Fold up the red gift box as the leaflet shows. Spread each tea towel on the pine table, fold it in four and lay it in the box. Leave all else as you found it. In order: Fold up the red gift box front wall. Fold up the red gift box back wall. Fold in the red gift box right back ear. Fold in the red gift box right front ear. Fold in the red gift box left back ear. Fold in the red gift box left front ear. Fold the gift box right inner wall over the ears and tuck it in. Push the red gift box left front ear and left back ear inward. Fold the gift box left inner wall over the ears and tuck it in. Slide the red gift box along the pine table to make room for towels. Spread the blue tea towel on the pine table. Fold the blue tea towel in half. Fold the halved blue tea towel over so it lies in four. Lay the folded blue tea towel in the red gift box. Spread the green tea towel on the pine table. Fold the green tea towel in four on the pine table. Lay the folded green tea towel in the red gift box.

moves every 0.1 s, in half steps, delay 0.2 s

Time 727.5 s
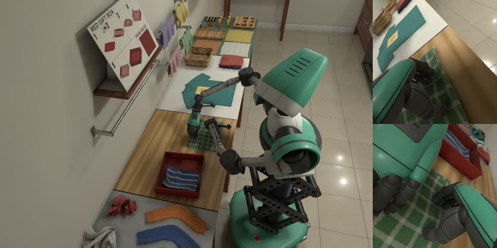C543 R499820574499600499472499404056t514511624i521582626m504582626r487583622l473585609e581748617 L531821566500600500474500403056t515489625i521418625m504418626r488417622l472415609e539763463

Rt501503500i500499499m500498500r500497500l500498500 Lt500496500i500502500m500503500r500503500l500503500
Rt500505500i500496499m500495500r500495500l500496500 Lt500496500i500505500m500505500r500505500l500505500
Rt500505500r500495500l500496500 Lm500506500l500505500
Rt500505500i500495500m500495500r500495500l500496500 Lt500495500i500505500m500505500r500505500l500505500
Rt500504500i500495500m500495500r500495500l500496500 Li500505500m500505500r500505500l500505500
Rt500504500i500495500m500495500r500495500l500496500 Li500505500m500505500r500505500l500505500
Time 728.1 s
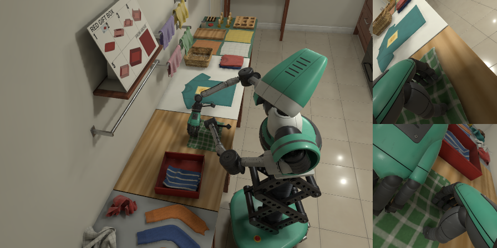C543 R499820574499600499472499404049t515515624i521579625m504579625r487578622l473581609e581748617 L531821566500600500474500403051t515488625i521422625m504422625r488421622l473420609e539763463

Rt500504500i500495500m500496500r500495500l500496500 Lt500495500i500505500m500505500r500505500l500505500
Rt500504500i500496500m500496500r500495500l500496500 Lt500495500i500505500m500505500r500505500l500505500
Rt500504500i500496500m500496500r500495500l500496500 Lt500495500i500505500m500505500r500505500l500505500
Rt500505500i500496500m500496500r500495500l500496500 Lt500494500i500505500m500505500r500505500l500505500
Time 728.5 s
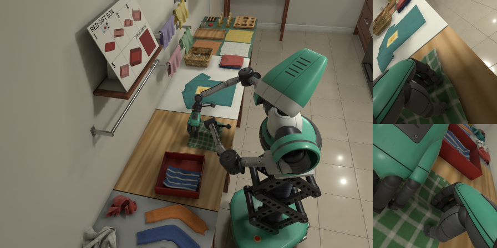C543 R499820574499600500472499404041t515518624i521574625m504574625r487572622l473576609e581748617 L531821566500600500474500403043t515485625i521427625m504427625r488428622l473427609e539762463

Rt500505500i500496500m500496501r500495500l500495500 Lt500493500i500506500m500505500r500505500l500505500
Rt500505500i500496500m500496501r500495500l500495500 L500506500i500506500m500505500r500505500l500505500
Rt500505500i500496500m500496501r500495500l500495500 Lt500493500i500506500m500505500r500505500l500505500
Rt500505500i500496500m500495500r500495500l500495500 Lt501492500i500506500m500505500r500505500l500505500
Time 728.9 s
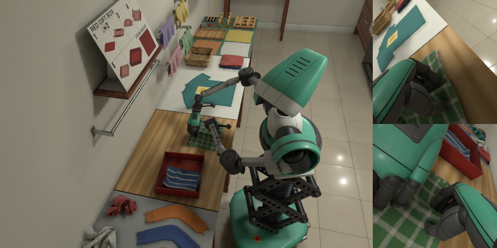C543 R499820574499600500472500404032t515522625i521570625m504569625r487566622l472570609e581748617 L531821566500600500474500403033t514481625i521433626m504433625r488434622l473433609e539762463

Rt500506500i500496500m500495500r500495500l500495500 Lt501492500i500506500m500505500r500505500l500505500
Rt500506500i500495500m500495500r500495500l500494500 Lt501491500i500506500m500505500r500505500l500505500
Rt500506499i500496500m500496500r500494500l500494500 Lt500491499i500506500m500505500r500505500l500505500
Rt500507499i500495500m500495500r500494500l500494500 Lt500491499i500507500m500505500r500505500l500505500
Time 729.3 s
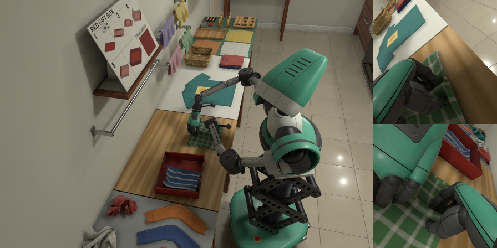C543 R499820574499600500472500404023t515526625i521565625m504563625r487560622l472564609e581748617 L531821566500600500474500403020t515475625i521440626m504439626r488440622l473439609e539762463

Ri500495500m500496500r500494500l500494500 Lt500491499i500507499m500506499r500505500l500505500
Rt500505500i500495500m500496500r500494500l500494500 Li500507499m500506500r500506500l500505500
Rt500504500i500495500m500496500r500494500l500494500 Lt500495500i500507499m500505500r500506500l500505500
Rt500504500i500495500m500496500r500495499l500494500 Lt500494500m500505500r500506500l500505500
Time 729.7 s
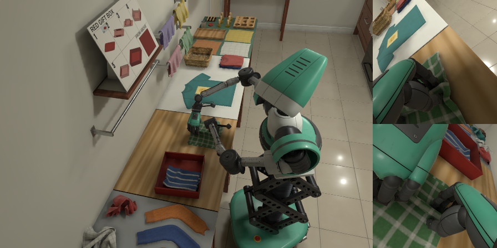C543 R499820574499600500472500404011t515532624i521559625m504558625r487553622l472557609e581748617 L531821567500600500474500403004t515465625i521447626m504446625r488446622l473445609e539763463

Rt500505500i500495500m500496500l501495500 Lt500493500m500506500
Rt500506500i500495500m500496501 L498508499t501488496i499507497m500504498
Rt500507499i500494499m500496500 Lt504470487i498517492m501509495
Rt500502499i500493499m500495500 Lt506455475i496524487m501513492
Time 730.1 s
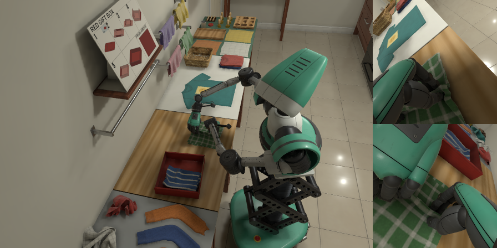C543 R500820574499600500472500404004t515534625i521554626m504553625r487548621l472550610e581748617 L531820567500600500474500403001t514466626i522449626m504450627r488452622l472451609e539762463

Rt501511497m500497499 Lt507452472i497526485m501514492
R499506502t503528489i499486494m501494497
Rt506543478i498479489m501490494 L498506499i496527486
Rt507548473i497476487m501488493
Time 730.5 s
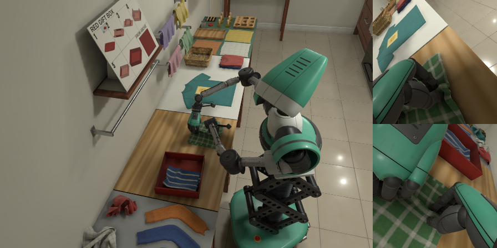C543 R500820574499600500472500404002t515534625i521551626m504550626r487547621l473549610e581748617 L531821567500600500474500403000t515464625i522449626m505450626r488452622l473451609e539762463

hold
L500508497
hold
hold
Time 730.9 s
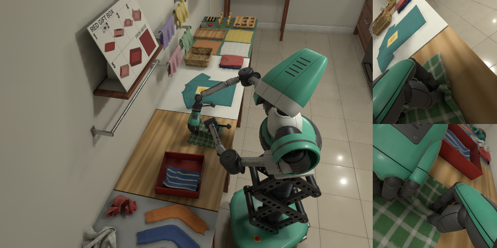C543 R500820574499600500472500404000t516537625i521552626m507551626r487547621l473549610e581748617 L531821567500600500474500403000t515464625i522450626m505450626r488452623l473451609e539762463

R500506500
hold
L498506499
Ri497473486
hold
L500508497
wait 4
L498506499
hold
hold
L500508497
hold
